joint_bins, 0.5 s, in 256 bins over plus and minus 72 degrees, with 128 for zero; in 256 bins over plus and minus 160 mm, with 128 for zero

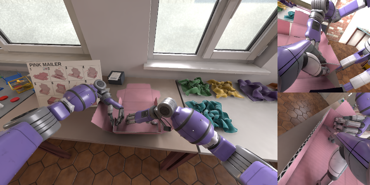R joints 56 30 -47 106 59 -67 -43, 444 -15 797, 18 1 -98, 3 100 2, 96, tips 14 -37 105, 21 130 107, 4 129 108, -13 131 105. L joints 84 29 -67 56 119 -103 -44, 416 124 859, -80 -1 -60, -3 100 3, 2, tips 18 -38 125, 21 -54 125, 5 -55 125, -13 -55 122. Torso joints 420. Base. Head 0 43. Camera 172 0 1306, 73 0 -68, 0 -100 0

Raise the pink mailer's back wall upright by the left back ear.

128 128 128 128 128 128 128 255 128 128 128 128 128 128 127 129 127 128 128 128 130 142 130 159 126 142 134 81 126 141 127 128 115 128 128 115 128 128 118 128 128 128 128 128 128 128
